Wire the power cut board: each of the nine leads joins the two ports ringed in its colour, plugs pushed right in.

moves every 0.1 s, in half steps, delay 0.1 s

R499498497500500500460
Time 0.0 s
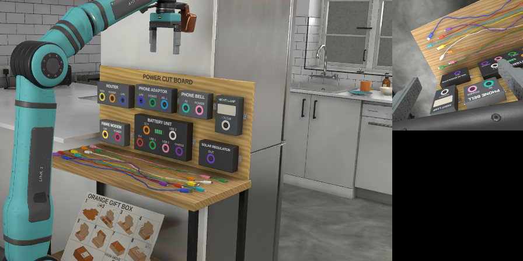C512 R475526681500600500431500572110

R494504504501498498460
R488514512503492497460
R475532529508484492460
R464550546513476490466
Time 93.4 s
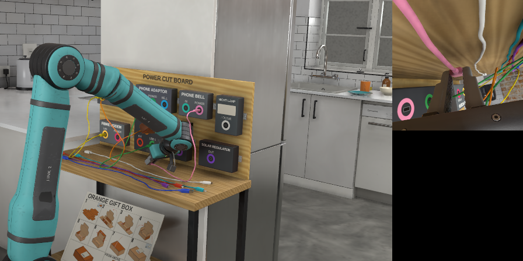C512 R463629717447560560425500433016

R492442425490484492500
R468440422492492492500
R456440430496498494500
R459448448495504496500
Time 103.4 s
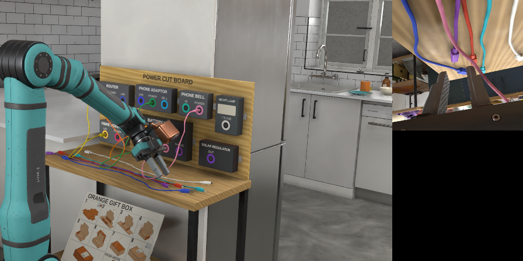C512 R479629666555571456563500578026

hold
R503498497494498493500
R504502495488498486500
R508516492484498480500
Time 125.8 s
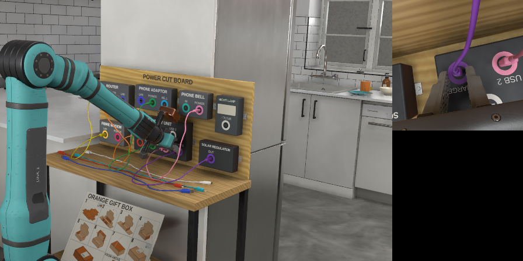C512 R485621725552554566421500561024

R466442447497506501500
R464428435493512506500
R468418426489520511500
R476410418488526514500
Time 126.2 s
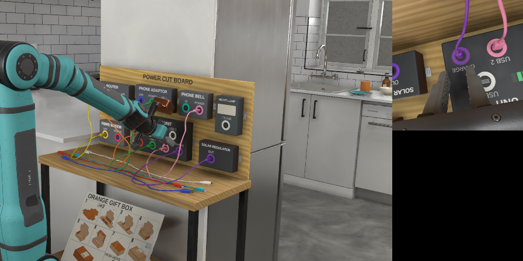C512 R479609714554558561425500567024

R483408415485530515500
R493410413484534517500
R505410411484534517500
R521418409485536520500
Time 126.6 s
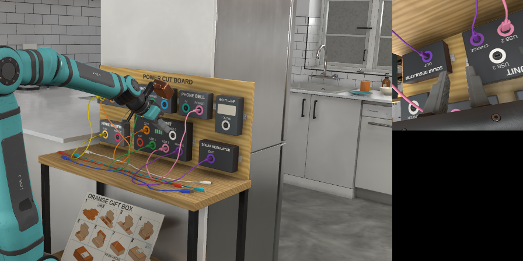C512 R477593698558569544440499580024

R538426408484534522500
R561442411486534524500
R580456416486532524500
R596476425488530523500
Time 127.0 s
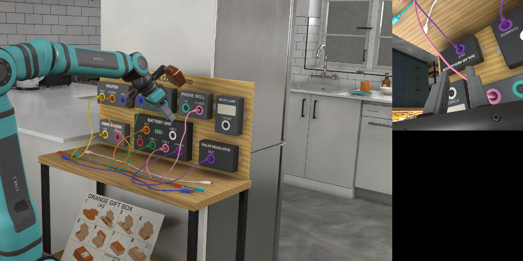C512 R486581682553581526458499591024

R608492434489528521500
R612510438493528517500
R612526440495528511500
R600548446498530499500
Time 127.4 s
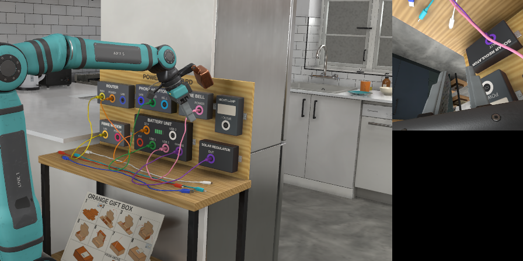C512 R506582671546588514474499596024

R586570456500532485500
R560588471501530472500
R534596486504524465500
R511600505504518465500
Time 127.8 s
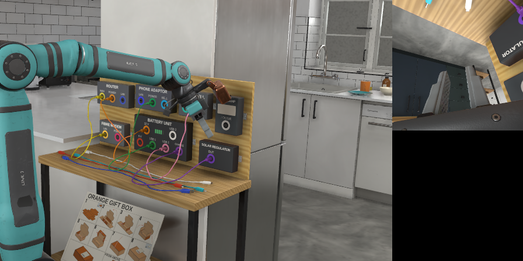C512 R518597665558581505492500600024

R501600518502514470500
R493594532500510478500
R488588538499506487500
R482580542
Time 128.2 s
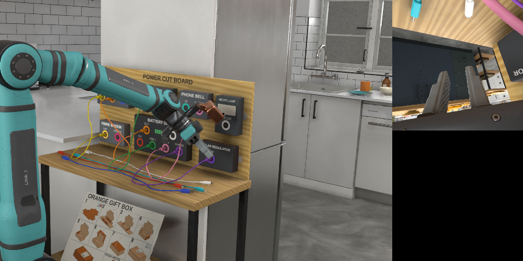C512 R517615670570571501499500600024

R482574544
R484562539
R487550531
R492530518
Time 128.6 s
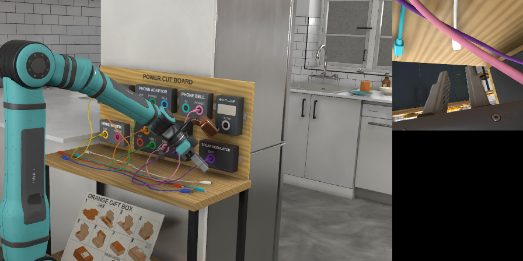C512 R515627677571571500499500600024

hold
R497500501
hold
hold
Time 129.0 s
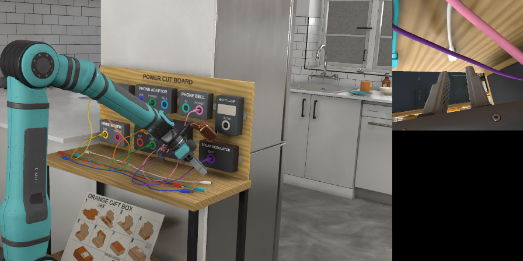C512 R514629678571571500499500600024

R505504498
R511510494
R514524493503500499500
R511534494
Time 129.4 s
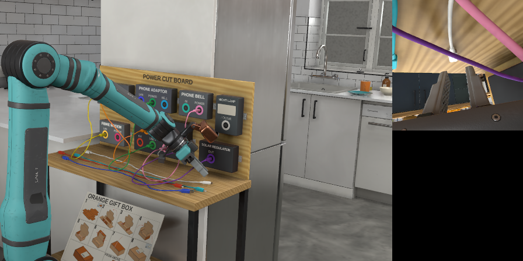C512 R515630678571571501499500600024

R508536497
R504528500
R501514498
hold
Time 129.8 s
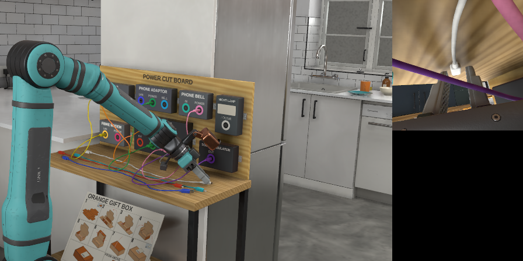C512 R517637678571571501499499600024

hold
hold
R500498500500500500476
hold
